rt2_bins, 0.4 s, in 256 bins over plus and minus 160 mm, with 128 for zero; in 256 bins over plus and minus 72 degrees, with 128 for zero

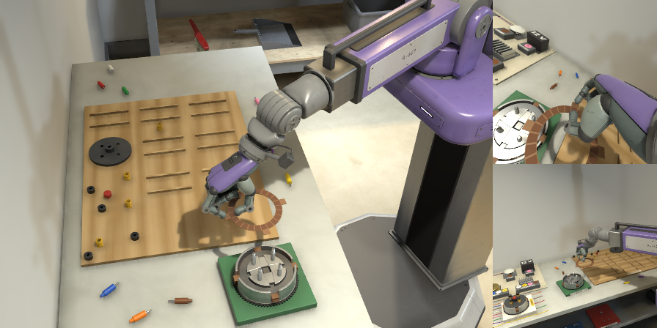R 677 183 991, 4 21 -98, 98 -18 0, 2, tips 17 31 104, 18 63 105, 7 33 70, -8 29 65, -17 31 56. Base. Camera 997 916 1847, -32 -67 -67, -90 43 0

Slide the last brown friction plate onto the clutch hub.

0 138 179 110 128 128 123 255 128 128 128 128 128 128 128 128 128 128 128 128 128 128 128 128 128 128
